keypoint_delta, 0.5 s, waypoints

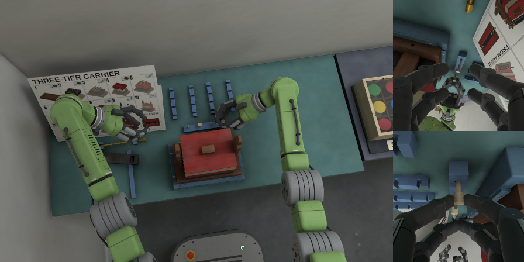R 77 1171 359, -72 67 -18, 24 0 -97, 7, tips 18 -10 146, 18 12 146, -18 5 145, -18 -5 145. L -188 1085 315, 67 74 5, -27 18 95, 24, tips 18 20 147, 18 -20 147, -18 -20 147, -18 20 146. Base. Camera 1235, -1 96 26, 100 1 0

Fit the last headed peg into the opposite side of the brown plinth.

R516449496508509501499504514t500523488i500467481m500471481r500529482 L592513522495503504496503495t500500500i500500500m500500500r500500500 B500500500
